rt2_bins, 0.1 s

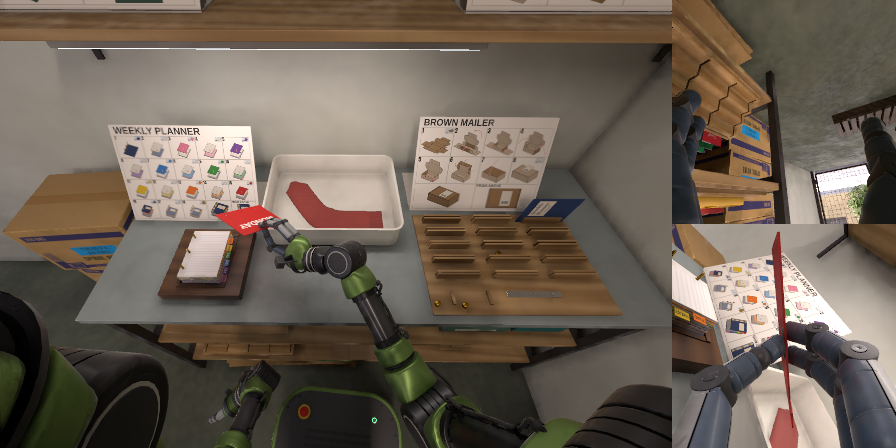R 500 228 962, 54 84 10, 38 -34 86, 0, tips 0 -6 145, 12 7 146, -12 6 146. L 159 365 460, 9 49 -87, -89 44 16, 126, tips 0 75 145, 12 -74 147, -12 -74 147. Base. Head 6 53. Camera 106 8 1522, 60 6 -80, 10 -100 0

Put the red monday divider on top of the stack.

0 124 145 125 119 117 143 255 128 128 128 128 128 128 128 128 128 128 128 128 128 128 128 0 128 128 128 128 128 128 128 128 128 128 128 128 128 128
